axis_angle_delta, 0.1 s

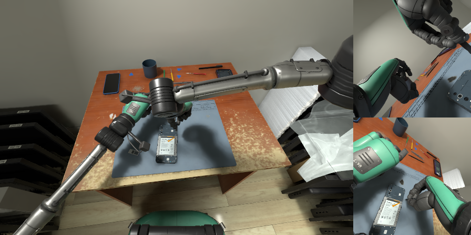R 435 8 842, -12 -4 -99, 96 -25 -11, 0, tips 13 38 124, 21 48 122, 4 54 123, -9 33 67, -19 34 62. L 548 95 825, 73 -26 -63, -52 38 -76, 10, tips 17 -29 107, 18 -65 108, 6 -43 74, -10 -40 66, -21 -40 60. Base. Head 0 44. Camera 148 0 1258, 60 0 -80, 0 -100 0

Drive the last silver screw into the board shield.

right position: 0.1 -0.1 -0.1; rotation: -0.05 0.04 -1.00 9.2; gripper: 0.0; thumb: -0.2 0.8 -0.3; index: 0.0 -0.1 0.0; middle: 0.1 -0.5 -0.2; ring: 0.0 0.0 0.0; little: 0.1 0.0 0.0
left position: 0.0 0.0 0.0; gripper: 1.0; thumb: 0.0 0.0 0.0; index: 0.0 0.1 0.0; middle: 0.0 0.0 0.0; ring: 0.0 0.0 -0.1; little: 0.0 0.0 0.0
base: 0.0 0.0 0.0
head: 0.1 0.0
